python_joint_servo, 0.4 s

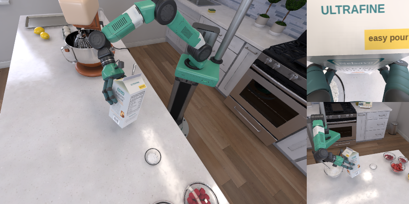R joints 46 46 72 51 77 -49, 588 -276 178, 48 60 -64, 87 -39 29, 90, tips 18 -55 146, 18 51 147, -18 51 147, -18 -55 146. Torso joints 835. Camera 942 -56 652, -62 -14 -77, -32 94 9
arm.servo_j([0.809, 0.810, 1.260, 0.892, 1.351, -0.857])
arm.gripper.move(0.090)
arm.move_thumb(0.018, -0.055, 0.146)
arm.move_index(0.018, 0.051, 0.147)
arm.move_middle(-0.018, 0.051, 0.147)
arm.move_ring(-0.018, -0.055, 0.146)
torso.move(0.835)

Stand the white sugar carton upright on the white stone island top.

arm.servo_j([0.694, 0.738, 1.449, 0.843, 1.331, -0.667])
arm.gripper.move(0.075)
arm.move_thumb(0.018, -0.033, 0.146)
arm.move_index(0.018, 0.022, 0.144)
arm.move_middle(-0.018, 0.022, 0.144)
arm.move_ring(-0.018, -0.022, 0.144)
